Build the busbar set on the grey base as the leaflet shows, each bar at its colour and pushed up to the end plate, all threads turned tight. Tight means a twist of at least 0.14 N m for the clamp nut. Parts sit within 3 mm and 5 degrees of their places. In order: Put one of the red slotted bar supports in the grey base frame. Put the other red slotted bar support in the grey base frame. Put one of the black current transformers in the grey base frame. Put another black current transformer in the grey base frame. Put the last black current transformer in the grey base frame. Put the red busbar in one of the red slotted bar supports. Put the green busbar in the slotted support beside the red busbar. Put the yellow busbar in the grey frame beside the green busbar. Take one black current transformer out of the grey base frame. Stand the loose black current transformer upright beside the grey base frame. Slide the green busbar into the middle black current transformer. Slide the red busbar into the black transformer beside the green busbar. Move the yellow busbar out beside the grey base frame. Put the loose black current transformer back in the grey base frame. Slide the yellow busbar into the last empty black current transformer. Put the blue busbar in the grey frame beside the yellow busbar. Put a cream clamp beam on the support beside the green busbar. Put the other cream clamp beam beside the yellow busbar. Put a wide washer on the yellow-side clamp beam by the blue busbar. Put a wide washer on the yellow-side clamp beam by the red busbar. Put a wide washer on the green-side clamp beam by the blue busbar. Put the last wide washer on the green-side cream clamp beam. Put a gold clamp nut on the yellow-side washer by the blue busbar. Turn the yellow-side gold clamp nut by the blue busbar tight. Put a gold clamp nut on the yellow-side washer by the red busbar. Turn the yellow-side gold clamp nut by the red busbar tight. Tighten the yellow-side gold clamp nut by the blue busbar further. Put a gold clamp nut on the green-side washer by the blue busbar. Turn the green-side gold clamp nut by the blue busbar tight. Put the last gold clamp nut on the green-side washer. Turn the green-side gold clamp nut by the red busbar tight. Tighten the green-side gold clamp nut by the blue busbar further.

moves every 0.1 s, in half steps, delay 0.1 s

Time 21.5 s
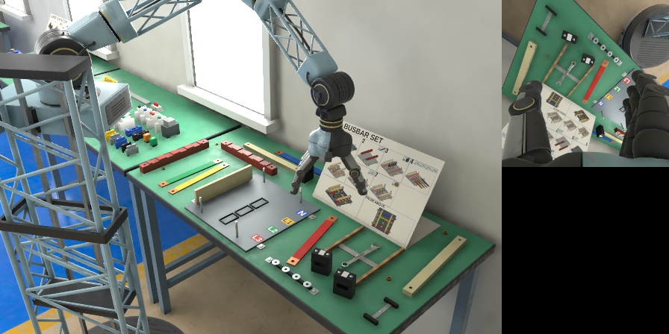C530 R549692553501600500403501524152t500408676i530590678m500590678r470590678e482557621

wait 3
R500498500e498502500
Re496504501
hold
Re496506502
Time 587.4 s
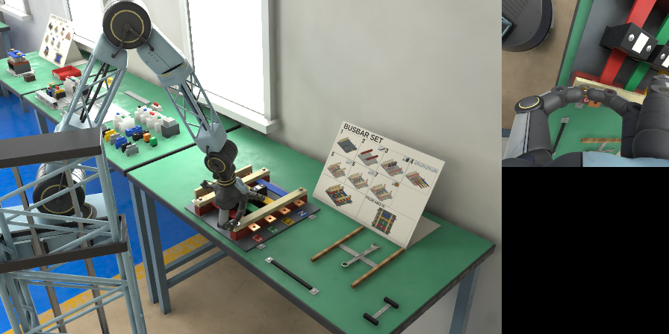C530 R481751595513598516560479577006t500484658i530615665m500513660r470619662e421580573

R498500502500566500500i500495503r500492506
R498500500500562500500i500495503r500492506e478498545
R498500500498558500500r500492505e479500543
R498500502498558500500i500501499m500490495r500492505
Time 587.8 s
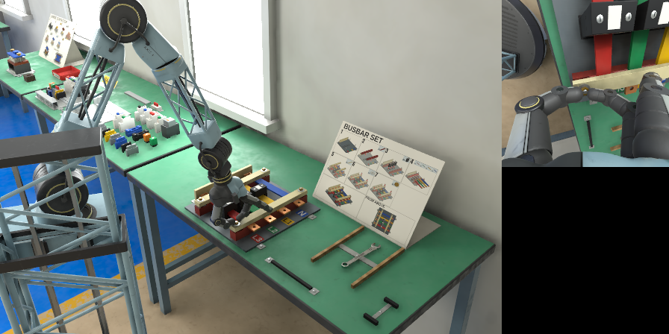C530 R481751595518598510586479546006t500484658i530605672m500513660r470611668e417580581

R498500502500558498500r500493504e479504553
R498500502500558498500r500493504e480506551
R498500500500558500500e479510555
R498500502498560500500r500495502e478512561
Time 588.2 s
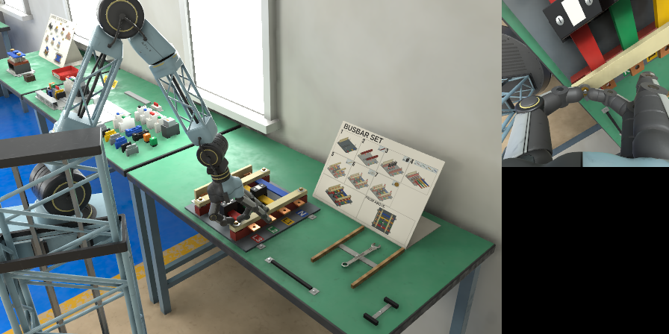C530 R481751595521598501598479500006t500484658i530602674m500513660r470601674e412581594

R498500502498560500500
R500502502498560500500m500490494r500496502e478518565
R500502502498562500500r500496502
R500502500500566500500
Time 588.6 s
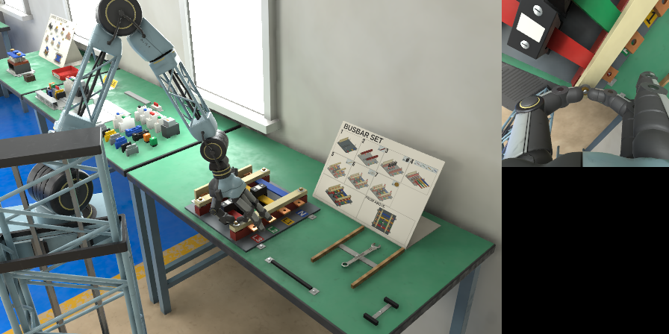C530 R481751595519598492590480463005t500484658i530602674m500513661r470597675e409584604

R500502500500568498500
R500502500498574498500
R500502500498586500500
R500502500498596500500
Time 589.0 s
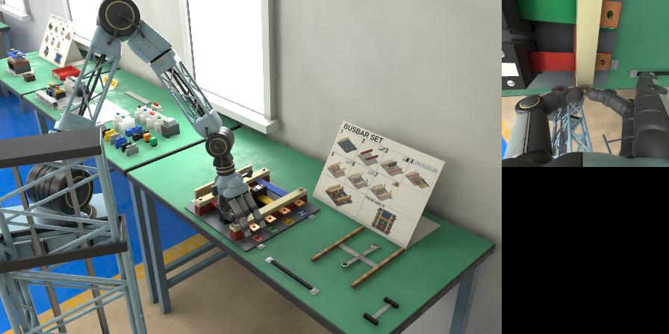C530 R481751595512598483558479421006t500484657i530602674m500514661r470595676e404591621

R500502500498602500500
R500502500498604500500
R502502500500604500500
R502502498500590500500
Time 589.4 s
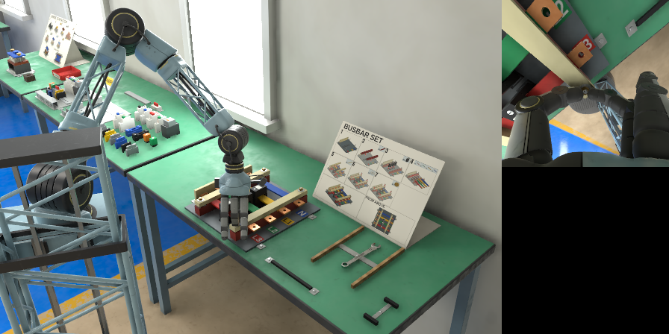C530 R481751595497598479488479403006t500484657i530602674m500514661r470595676e402605640

R500502500500552500500
hold
hold
R500502500498502500500t500504498
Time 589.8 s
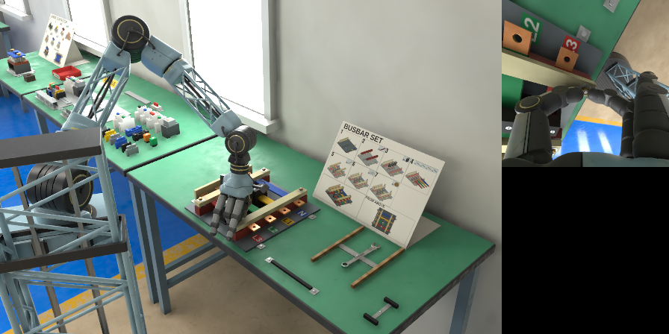C530 R481751595491598482456480412006t500485657i530602674m500514661r470595676e404613645

R500502500498498500500t500502499i500502499m500495498
R498502500500462500500t500499500i500501500m500500501
R498502500502420500500m500501500
R496502501502400500500
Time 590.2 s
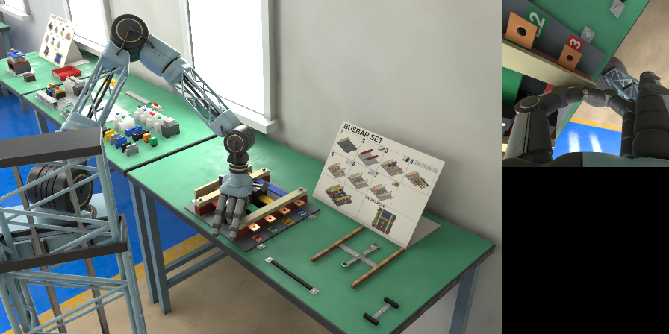C530 R481752595494598480473479406006t500484657i530603674m500514661r470595676e403612645

R498502500500398500500t500498500i500499500m500502500
R498500500500398500500t500497500i500504498m500503500r500505497
R498500500500400500500i500503499m500503500
R498498498502410500500i500501500r500505498
